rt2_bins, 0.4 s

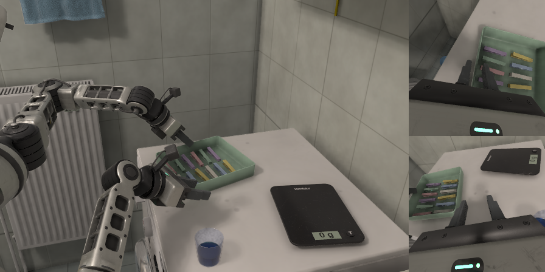R 439 274 84, 63 61 -48, 70 -72 0, 45. L 353 554 54, 49 41 -77, 64 -77 -1, 25. Camera 568 -461 625, -14 87 -47, 99 16 0

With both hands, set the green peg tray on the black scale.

0 128 128 128 128 128 128 152 131 131 115 128 128 128 197
